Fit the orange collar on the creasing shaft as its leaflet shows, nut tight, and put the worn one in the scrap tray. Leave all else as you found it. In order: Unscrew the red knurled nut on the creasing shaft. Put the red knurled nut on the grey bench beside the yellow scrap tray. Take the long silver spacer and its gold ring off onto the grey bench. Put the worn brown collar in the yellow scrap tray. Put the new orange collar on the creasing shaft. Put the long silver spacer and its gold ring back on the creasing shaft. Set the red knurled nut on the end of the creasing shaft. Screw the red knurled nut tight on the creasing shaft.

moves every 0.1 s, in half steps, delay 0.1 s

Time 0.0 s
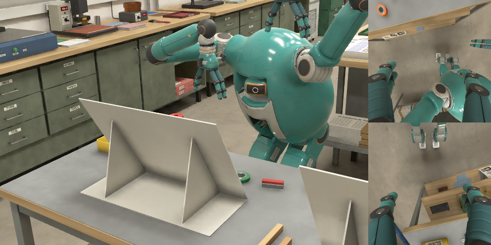C521 R517632683499600500563501422126t500425646i512574647m488574647e468604730 L577569629500600500437500577126t500575645i512426647m488426647e641547642

hold
R500496500 L500502500
R500488500e503488501 Le504492498
R500478500e504478505 L499502498e509484496
R503470501498500501500e507468506 Le512476497
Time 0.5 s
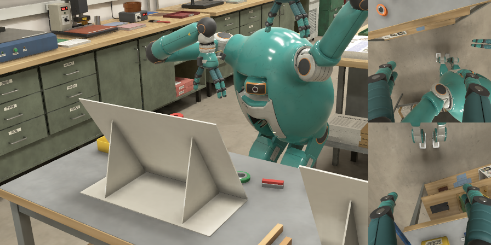C521 R517630683499600500563501422126t500425646i512574647m488574647e468603730 L577569629500600500437500577126t500575645i512426647m488426647e642546642

R503466501e508464508 Le514470498
R500464500e509460511 Le515466500
R498464501e510458513 Le515464500
R500470500e510462513 Le513466501
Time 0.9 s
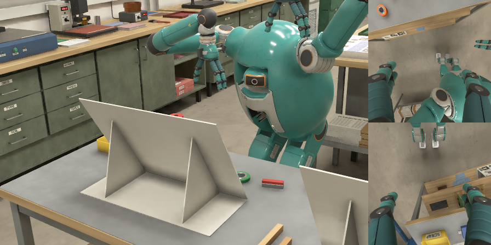C521 R517621683499600500563500422126t500425646i512574647m488574647e470592732 L577569629500600500437500577126t500575645i512426647m488426647e646538642

R500476500e509470511 L500500500e510468504
R499484498e508480508 L500498500e509476505
R497494499502500499500e504494505 L500498500e503486503
R497502499
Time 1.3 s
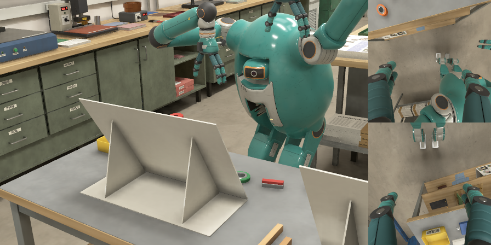C521 R517617683499600500563500422126t500425646i512574647m488574647e472588734 L577569629500600500437500577126t500575645i512426647m488426647e647533643

R500502500
hold
hold
hold
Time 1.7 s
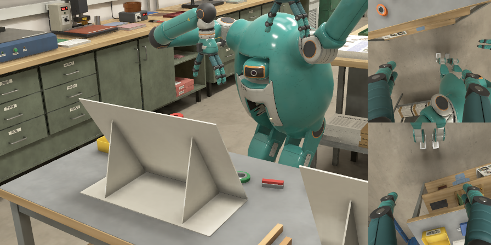C521 R517618683499600501563501422126t500425646i512574647m488574647e472588734 L577569629500600500437500577126t500575645i512426647m488426647e648533643

R498496501500518500500t500507500i500493500m500493500e496476510 L506516498t500492500i500508500m500508500
R494494500500540500500t500512500i500488500m500488500e492448523 L511538495t500488500i500512500m500512500
R489492500500564500500t500511500i500489500m500489500e491424536 L519564490t500489500i500511500m500511500
R488490503499582498500t500509499i500490499m500490499e497412540 L528584484t500491500i500511500m500511500
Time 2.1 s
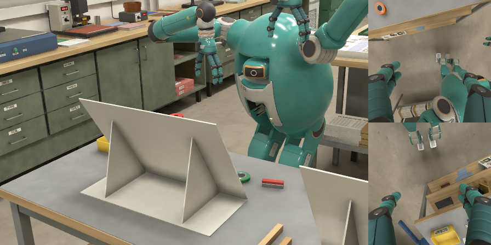C521 R516617683499600501546501411113t500434646i512564647m488564647e471583736 L579574628500600500437500577113t500566646i512436647m488436647e650535641

R486488504499588498500t500507500i500489500m500489500e500432535 L532596482t500493500i500511500m500511500
R484488503500586500500t500506500i500489500m500489500e499462524 L532596484t500494500i500511500m500511500
R486488502500568500500t500506500i500488500m500488500e500480515 L523578488t500494500i500509500m500509500
R487490501500548500500t500507500i500489500m500489500 L512554493t500494500i500504500m500504500e515540479
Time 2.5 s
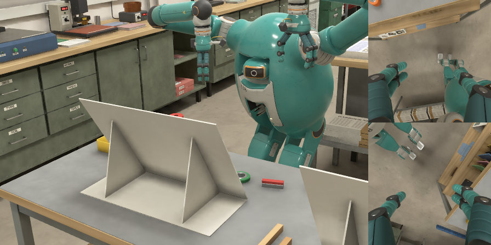C521 R513615684500600501485501401091t500443646i512551647m488551647e471569743 L586594625500600500437500577091t500557646i512448647m488448647e658552628

R490492502500538500500t500507500i500489500m500489500 L511544495t500493500i500503500m500503500e523482529
R491492504499538498500t500508500i500495500m500495500 L516540496t500501500i500503500m500503500e528468545
R489490505497542499500t500509500i500495500m500495500 L517546493t500489500i500513499m500513499
R482486503500560500500t500509500i500496500m500496500 L518570486t500497500i500501500m500501500
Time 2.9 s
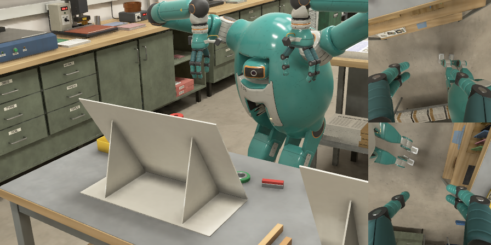C521 R511613684501600500455500410072t500452646i512541647m488541647e471567745 L588604624500600500437500577082t500552646i512453647m488453647e662554630

R476482504500578500500t500509500 L515592479t500491499i500505500m500505500
R472480505500588500500t500507499i500491499m500491499e502472525 L493596473t500502499i500495500m500495500
R472480505500590500500t500503500i500499500m500499500e504470524 L465586469i500496500m500496500
R474480505500588500500t500501500 L441562468
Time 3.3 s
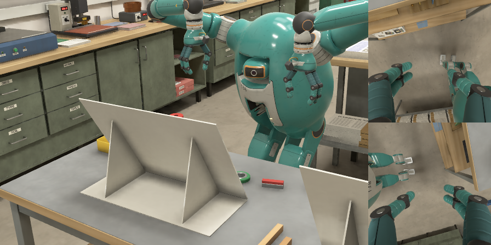C521 R505608686500600499410500457055t500462645i512534646m488534646e471561751 L588625618500600500437500578074t500547645i512455647m488455647e661558626

R478486505502588499500 L428540469
R482482503500588500500 L439516478
R484488503500588500500 L458508487
R486488504500590500500 L478502494
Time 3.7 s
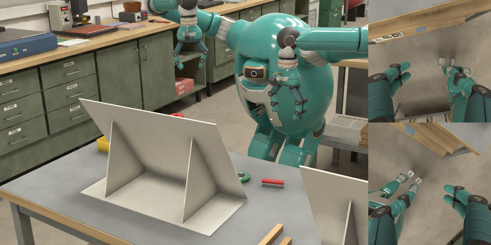C521 R501605686500600500403500523057t500462646i512537647m488537647e471557754 L575631613500600500437500577078t500548645i512453647m488453647e649580610

R489492505500586500500e508476514
R493494503500572500500
R496496500500552500500
R497500499500528500500
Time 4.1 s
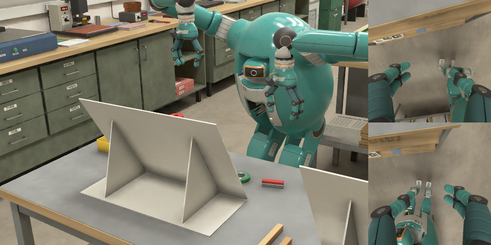C521 R499604687500600500425500566057t500462646i512537647m488537647e473553756 L574631613500600500436500577078t500548645i512453647m488453647e648581610

hold
hold
hold
B502501501
B509504505
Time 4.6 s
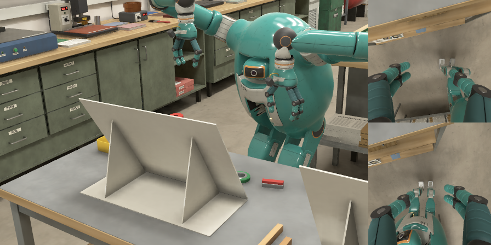C521 R499604687500600500430500572057t500462646i512537647m488537647e473553756 L574631613500600500437500577078t500548645i512453647m488453647e648581610

B520509511
B531515517
B540519522
B547523526
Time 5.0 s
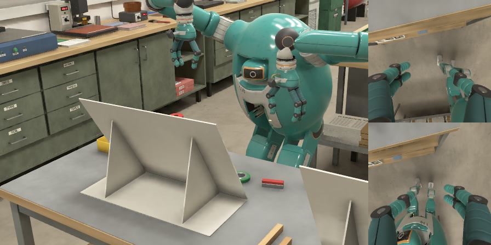C521 R497604677500600499428500570057t500462646i512537647m488537647e469553745 L574631606500600500434500575078t500548645i512453647m488453647e648581604

B551525529
B556528532
B559529534
B560530534
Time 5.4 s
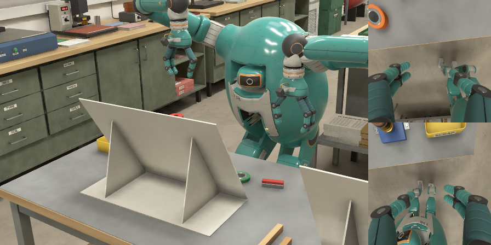C521 R492604647500600500422500563057t500462646i512537647m488537647e459553712 L576631582500600500428500569078t500548645i512453647m488453647e650581587

B558529533
B554527531
B549524528
L501498504 B543521524
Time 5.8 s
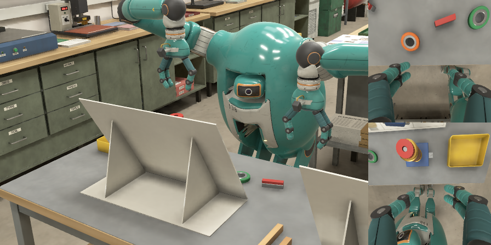C521 R491604607500600500416500554057t500462646i512537647m488537647e450553665 L581631552500600500421500561078t500548645i512453647m488453647e655581564

B535517520
B526512515
B515507509
B505502503
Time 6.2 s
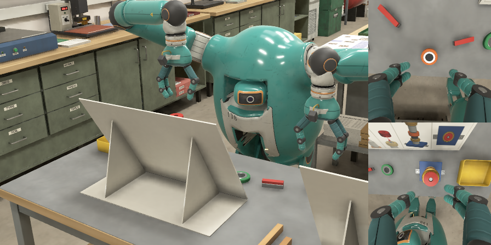C521 R492604588500600500413500550057t500462646i512537647m488537647e448553648 L584632538500600500418500557078t500548645i512453647m488453647e657581556

hold
hold
hold
hold
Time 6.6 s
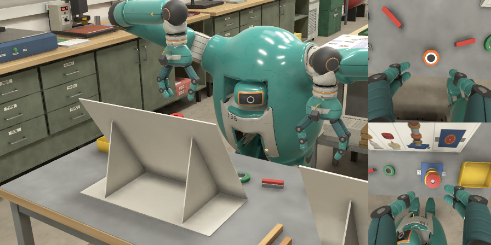C521 R492604588500600500413500549057t500462646i512537647m488537647e448553647 L585631538500600500417500556078t500548645i512453647m488453647e657581555

hold
hold
hold
E490499
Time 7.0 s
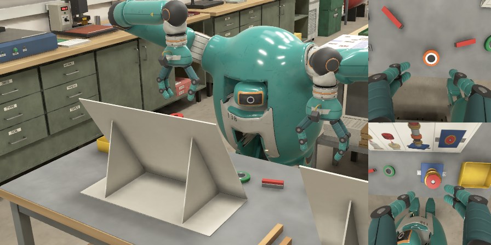C521 R492604587500600500413500549057t500462646i512537647m488537647e448553647 L585631537500600500417500556078t500548645i512453647m488453647e657581555

E465497
E432494
E401491
E384489
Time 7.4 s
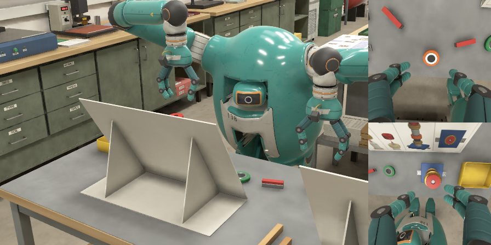C521 R492604587500600500413500549057t500462646i512537647m488537647e448553646 L585631537500600500417500556078t500548645i512453647m488453647e657581555

E385489
E405491
E439494
hold
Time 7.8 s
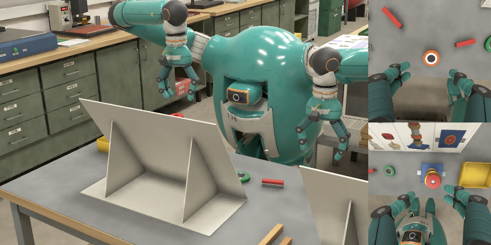C521 R492604587500600500413500549057t500462646i512537647m488537647e448553646 L585631537500600500417500556078t500548645i512453647m488453647e657581555

hold
hold
hold
hold
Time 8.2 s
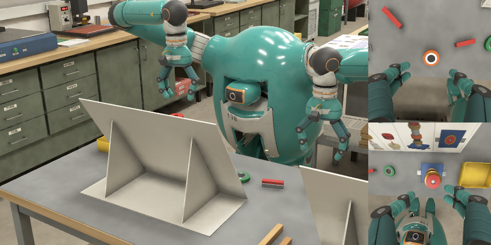C521 R492604587500600500413500549057t500462646i512537647m488537647e448553646 L585631537500600500417500556078t500548645i512453647m488453647e657581555

hold
R494518500
R490536499
R487552499
R487558499500502500500
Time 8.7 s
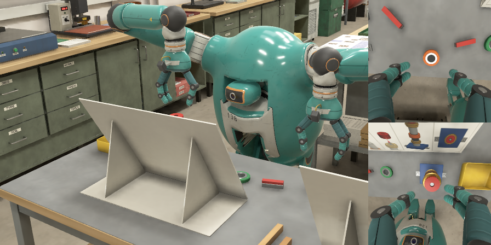C521 R491609587500600500413500549057t500462646i512537647m488537647e447555647 L585631537500600500417500556078t500548645i512453647m488453647e657581555

R490548499
R497534500
R500520500
R500512500
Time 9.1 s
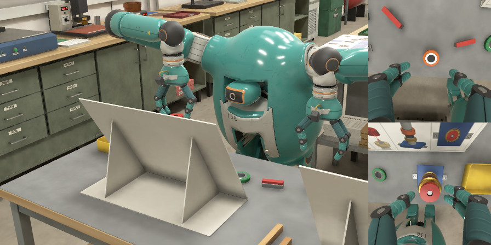C521 R489619587500600500413500550057t500462646i512537647m488537647e444560646 L585631537500600500417500556078t500548645i512453647m488453647e657581555

hold
R500502500
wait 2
Rt500508500i500491500m500491500
Rt500512500i500488500m500488500
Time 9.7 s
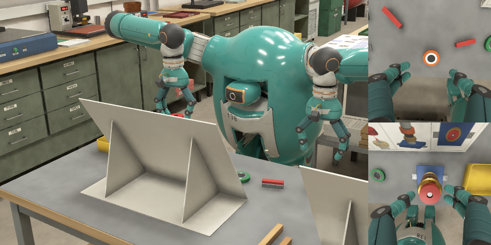C521 R489620587500600500413500550057t500462646i512537647m488537647e444560646 L585631537500600500417500556078t500548645i512453647m488453647e657581555

Rt500512500i500488500m500488500
Rt500509498i500493498m500493498
Rt500519494i500486496m500486496
Rt500524490i500482494m500483494
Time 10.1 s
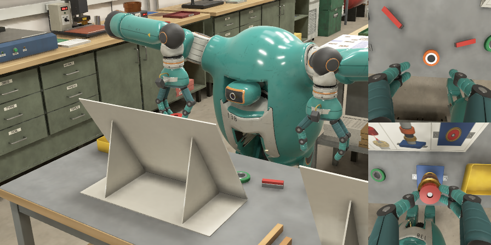C521 R489620587500600500413500550036t500473646i512526647m488525646e444560646 L585631537500600500417500556078t500548645i512453647m488453647e657581555

R500498500500488500500t500525490i500481494m500482494
R500498500500466500500
R500498500500440500500
R500498500500414500500e497510497
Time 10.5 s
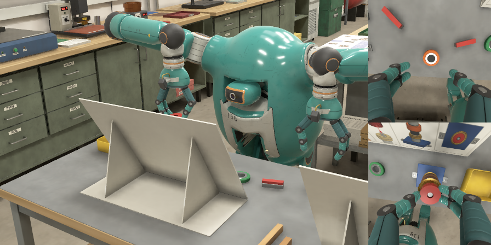C521 R489620587500600500406500534033t500474645i512525646m488524646e444561646 L585631537500600500417500556078t500548645i512453647m488453647e657581555

R500498500500400500500
R500498500500396500500
R499498499500394500500
R499498499500394500500e497512497
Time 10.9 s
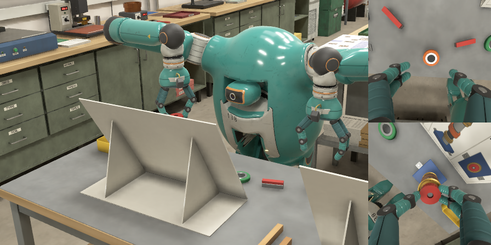C521 R489620587500600500407500462033t500474645i512525646m488524646e443564645 L585631537500600500417500556078t500548645i512453647m488453647e657581555

R499498499500394500500
R499498499500394500500
R500498497500396500500
R501498499499394501500
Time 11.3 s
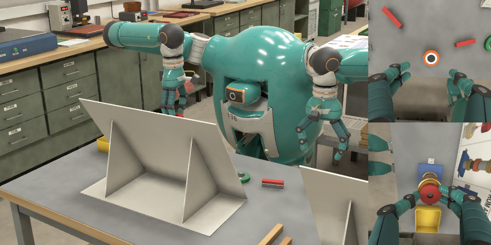C521 R489620587500600501471501404033t500474645i512525646m488524646e442569644 L585631537500600500417500556078t500548645i512453647m488453647e657581555

R501498499499394501500e498512496
R501498499500394500500
R501498499500394500500
R501498499500396500500e500512494
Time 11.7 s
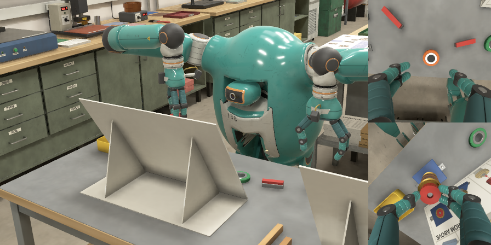C521 R489620587500600500538500408033t500474645i512525646m488524646e441572643 L585631537500600500417500556078t500548645i512453647m488453647e657581555

R503498497500394500500
R503498497500394500500
R504498498500394500500e500508497
R503498500500394500500
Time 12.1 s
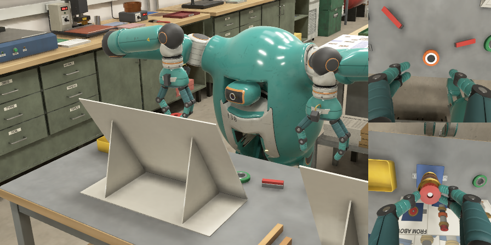C521 R488620587500600500596500472033t500474645i512525646m488524646e441575642 L585631537500600500417500556078t500548645i512453647m488453647e657581555

R503498500500396500500
R503498500500394500500
R503498500500394500500e501490501
R504498501499394501500
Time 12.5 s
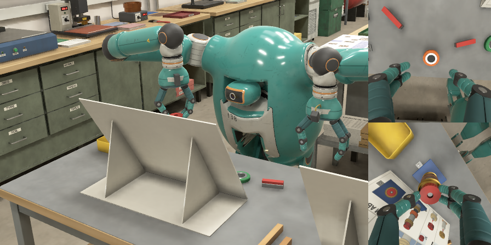C521 R488619587500600501588500548033t500474645i512525646m488524646e441577641 L585631537500600500417500556078t500548645i512453647m488453647e657581555

R504498501499394501500
R503498500500394500500e499508499
R503498500500394500500e500490503
R503498503500396500500e501490501
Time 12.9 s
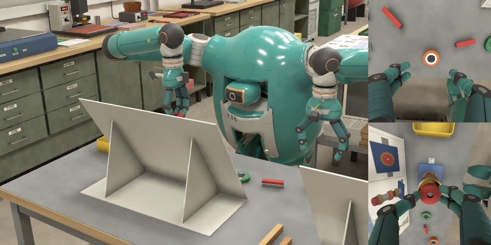C521 R489619587500600500537500593033t500474645i512525646m488524646e441578641 L585631537500600500417500556078t500548645i512453647m488453647e657581555

R501498501500396500500
R501498501500394500500e500508497
R501498501500418500500
R501498501500458500500
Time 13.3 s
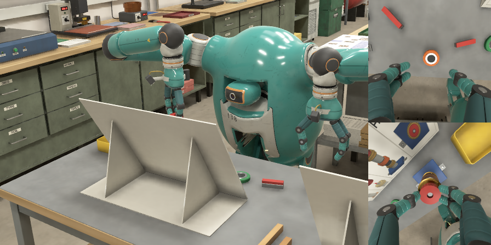C521 R489619587500600500463500593033t500474645i512525646m488524646e441577641 L585631537500600500417500556078t500548645i512453647m488453647e657581555

hold
hold
R501498501499504501500t500518494i500486496m500487497
R501498501497510500500t500506498i500495499m500496499
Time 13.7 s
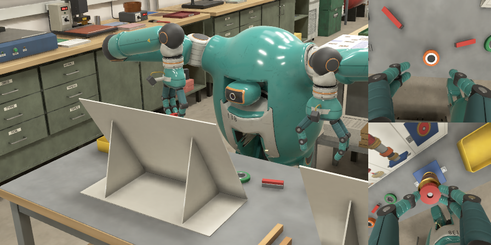C521 R489619587500600500454500589033t500474645i512525646m488524646e441578641 L585631537500600500417500556078t500548645i512453647m488453647e657581555

R500498503499534499500t500499500i500501500m500501500
R500498503501564499500t500498500i500502500m500502500
R500500500501590499500t500498500i500503500m500503500
R499500499500604500500t500497500i500504500m500504500e500482506
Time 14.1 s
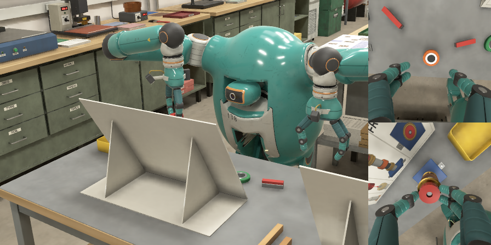C521 R489619587500600500486500599038t500471645i512527646m488526646e441577641 L585631537500600500417500556078t500548645i512453647m488453647e657581555

R499500501500610500500t500496500i500504500m500505500
R499500501500612500500t500497500i500503500
R500500500500612500500i500502500e502480507
R501500499501610499500
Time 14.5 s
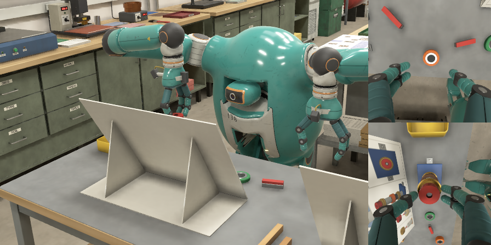C521 R489619587500600500563500578046t500468645i512531646m488531646e441574642 L585631537500600500417500556078t500548645i512453647m488453647e657581555

R500500500500612497500i500501500m500501500
R500502500500612500500
R500498500500612500500e503480506
R500500500500612500500
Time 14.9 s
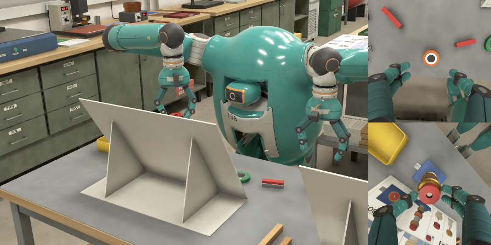C521 R489619587500600500600500496047t500467645i512532646m488532646e442570644 L585631537500600500417500556078t500548645i512453647m488453647e657581555

R500500500500612500500
R500500500500610497500e504482504
R500500500500612497500
R499500501500612500500
